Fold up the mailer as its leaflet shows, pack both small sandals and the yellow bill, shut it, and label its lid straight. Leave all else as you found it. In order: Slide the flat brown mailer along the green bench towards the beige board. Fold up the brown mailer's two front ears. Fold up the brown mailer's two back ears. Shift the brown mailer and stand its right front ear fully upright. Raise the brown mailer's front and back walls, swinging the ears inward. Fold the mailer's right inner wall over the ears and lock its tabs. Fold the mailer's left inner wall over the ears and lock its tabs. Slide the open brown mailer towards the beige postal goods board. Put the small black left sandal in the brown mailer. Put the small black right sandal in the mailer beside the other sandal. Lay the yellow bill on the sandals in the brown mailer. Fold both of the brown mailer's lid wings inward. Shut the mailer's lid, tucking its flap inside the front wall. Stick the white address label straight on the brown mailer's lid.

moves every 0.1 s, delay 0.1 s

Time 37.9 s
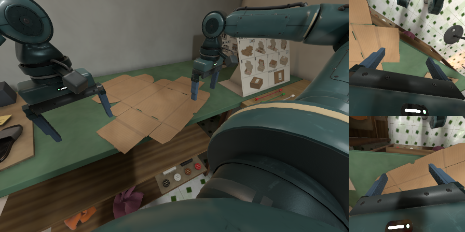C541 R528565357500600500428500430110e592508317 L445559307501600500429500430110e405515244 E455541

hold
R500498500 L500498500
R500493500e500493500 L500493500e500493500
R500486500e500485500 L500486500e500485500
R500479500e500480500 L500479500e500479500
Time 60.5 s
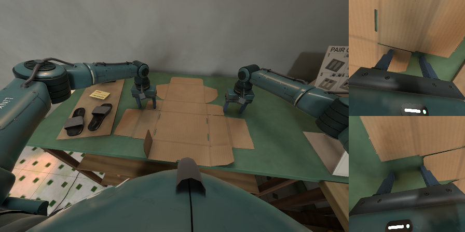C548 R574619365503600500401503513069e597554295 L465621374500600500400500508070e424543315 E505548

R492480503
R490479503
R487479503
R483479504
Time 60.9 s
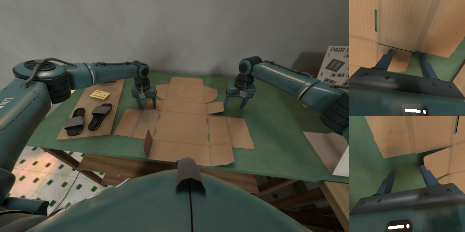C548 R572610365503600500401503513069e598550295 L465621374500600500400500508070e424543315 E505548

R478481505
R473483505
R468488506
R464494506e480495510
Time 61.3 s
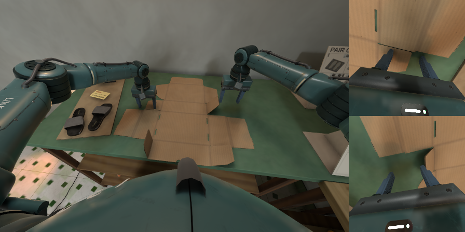C548 R563602366503600500401503512070e595547298 L465621374500600501400500508070e424543315 E505548

R465499507500501501500e479497509
R466505506500501502500e478501509
R467512506e477506507
R469518505e476508507
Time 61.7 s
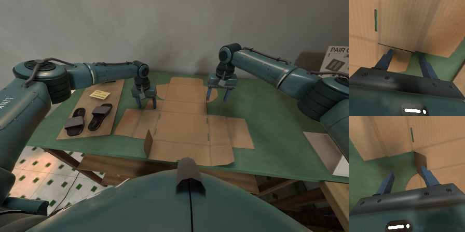C548 R548602368501600500401501513070e586546302 L465621374500600500400500508070e424543315 E505548

R475525505e478511504
R481529504e481511503
R487529503e485513500
R492525502e488512500
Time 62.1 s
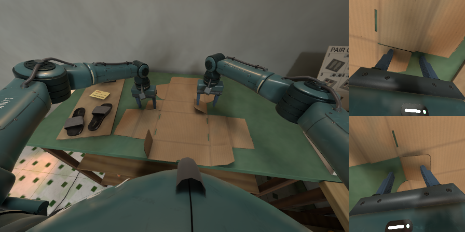C548 R538612370501600500401501513070e576550305 L465620374500600500400500508070e424543315 E505548

R496520501500500498500
R499515501500500496500
R500511501
L500509499
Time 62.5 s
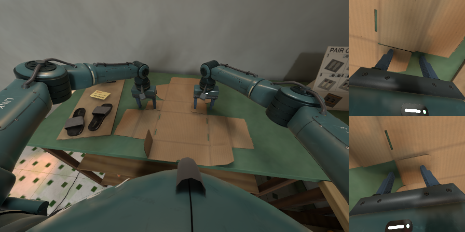C548 R537618370503600501401503513069e571554305 L465621375500600501400500508070e425543315 E505548

hold
hold
L496498500
R501510501 L491489502
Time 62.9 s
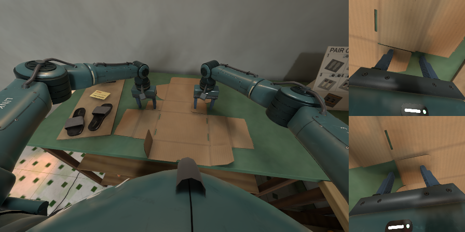C548 R537618370502600501401502513069e571554305 L465621375500600501400500508070e424543315 E505548

L482489508
L475496512500501501500
L470503513
L472505512
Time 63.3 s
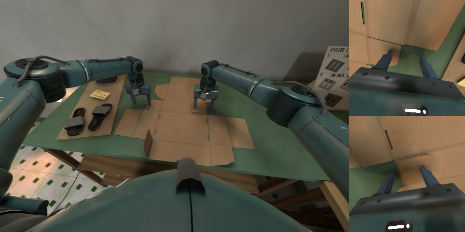C548 R537618370502600500401502513069e572554305 L456617377498600501400498509070e422542314 E505548

L483512508
L494518504
L500514501
hold
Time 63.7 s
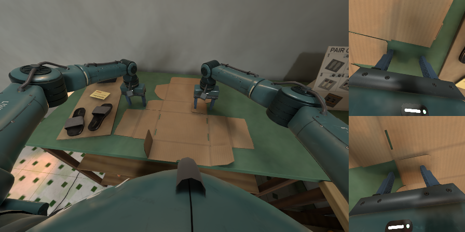C548 R537618370502600500401502513069e572554305 L450621380499600501400499509070e421545314 E505548

R500509501 L500506501
hold
L501506501
L505504501
L509502500
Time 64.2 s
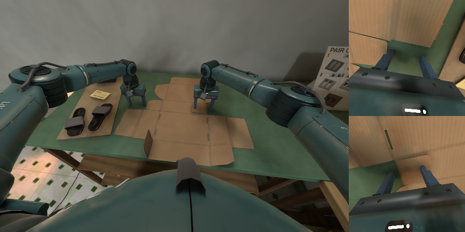C548 R537618370502600500401502513069e571554305 L450621380499600501400499509070e421546314 E505548

L510502500
L506501500
L504499501
L504495501e500493500
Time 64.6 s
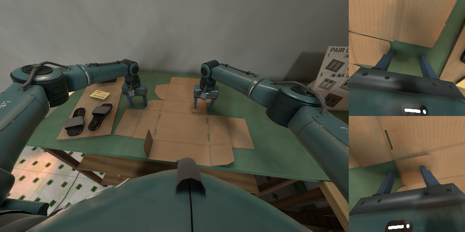C548 R537618370502600500401502513069e572554305 L452621379498600501400498509070e422545314 E505548

L505489501e500489501
L506485501
L509482500
L511479500
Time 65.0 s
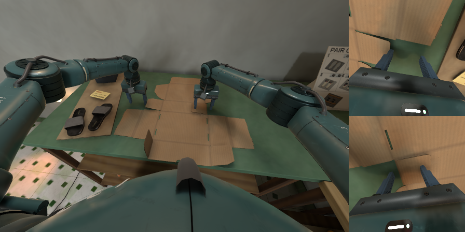C548 R537618370502600500401502513069e572554305 L453616379497600501400497509070e422542314 E505548

L514479500
L518480500
L523481499
L528483499
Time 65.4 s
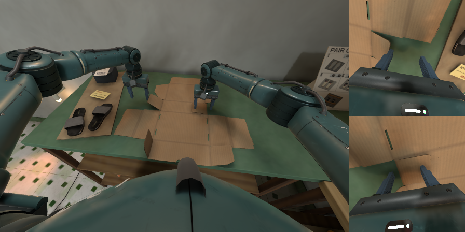C548 R537618370502600500401502513069e572554305 L456608379497600501400497509070e422538315 E505548

L533489498
L536495498
L538503498499501499500e523499504
R500510501499500498500e496504499 L537511498500502499500
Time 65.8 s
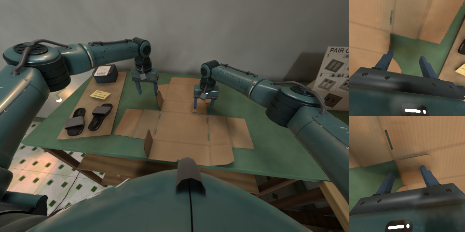C548 R537618370502600501401502513069e571554305 L471600378499600500400499509070e428535316 E505548

Re496504501 L533520498500501500500e524509504
L529526498e525512503
L527524499500500500500e524510502
L521529499e520516500
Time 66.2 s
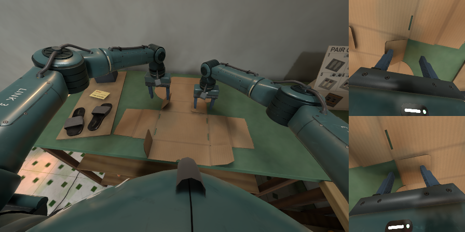C548 R536617370502600500401502512069e571553305 L485607376500600500401500511070e438537317 E505548

L514529500
L508525500
L504515501
hold
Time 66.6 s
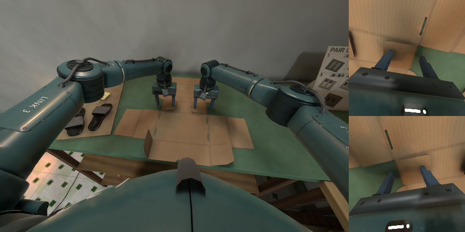C548 R536618370502600500401502512069e571553305 L490618375500600500401500511070e445544317 E505548

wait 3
L500502502
L500503503
hold
hold
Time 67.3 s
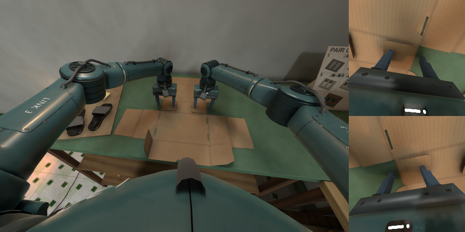C548 R537618370502600500401502512069e571553305 L490618375500600500401500511070e446545317 E505548

hold
R508488499 L492484503
R517468498 L483467504
R529460497 L471463504
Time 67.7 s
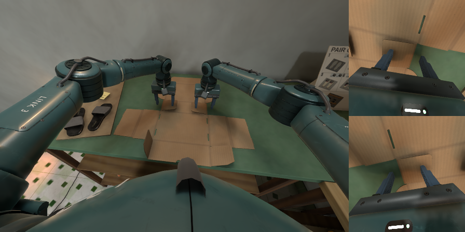C548 R539614369503600500401503512070e573552304 L488614375500600500401500511070e444544316 E505548

R535467493 L465471502
R536477490 L463478499e468482496
R532482486 L468482494500503500530
R526488479 L482481491500517500500
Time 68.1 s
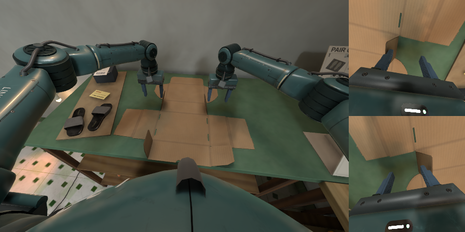C548 R551602367504600500401504513070e586546301 L475603376500600500401500511070e431535316 E505548

R521493475 L499481489499532500500
R518496474 L511486489499540501500
R518497473e529496481 L518493490500541500500e505495501
R518497473 L521498490500541500500e508498502
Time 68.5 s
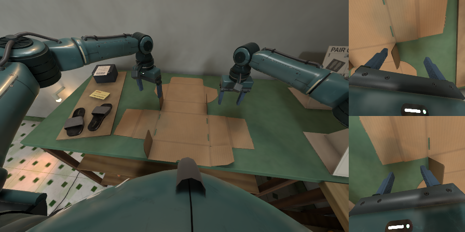C548 R562598356504600500401504513070e600545294 L474595371500600500417500555100e424531314 E505548

R518496473 L523499490500541500500e510498502
R517496473 L524500489499541500500
R516498472 L524501490500541500500
R514499470 L523502490500541500500
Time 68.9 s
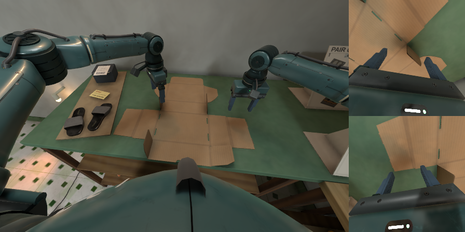C548 R569596345504600500401504513070e612543285 L482594367500600500456500590100e428530315 E505548

R511500469499500501500 L523506490500538500500
R509501469 L516524493500526500500e511512503
R509502469 L508543497500513500500e510519503
R508502469 L502553499500505500500
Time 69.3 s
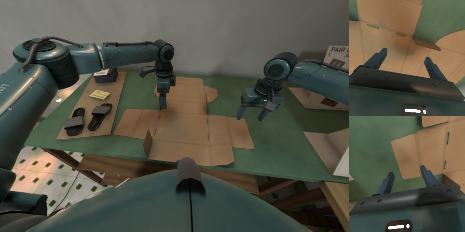C548 R574596331504600500401504513070e621544275 L492601363500600500509500600100e433533316 E505548

R508502469 L501552500
R508502468500500501500 L500540500
R508502468 L500526500
R508502468 L500512500
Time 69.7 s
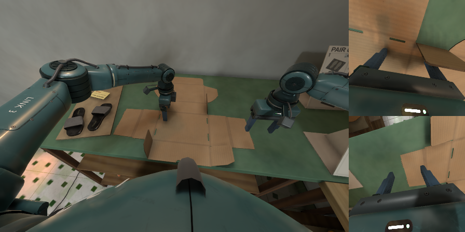C548 R578597317503600500401503512070e628543264 L492620363500600500511500599100e436544316 E505548

R508502469 L502508500
R509503470 L511508497
R508503472 L523508494
R505502483 L530508491e521502501
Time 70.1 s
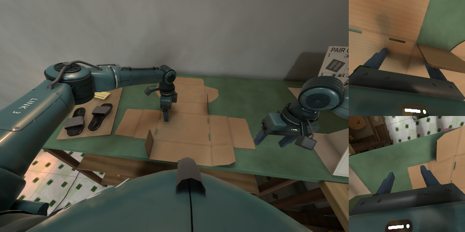C548 R582598303503600500401503513070e633543251 L495621363500600500511500599100e438545317 E505548

R502501495 L531508490
L531508490
L530508490
L521508493
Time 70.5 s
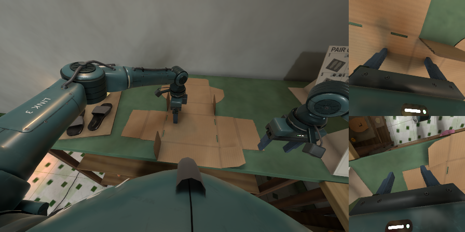C548 R582598300503600500401503513070e634542247 L506620360499600500511500599100e446545317 E505548

hold
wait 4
R501501501
hold
R501501501
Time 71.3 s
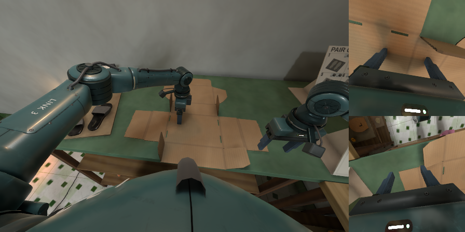C548 R583598301503600500401503513070e634542247 L509620359500600500512500599100e450546317 E505548

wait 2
R500516503
R499532504
R500539503e498508505
R500536502e498507505
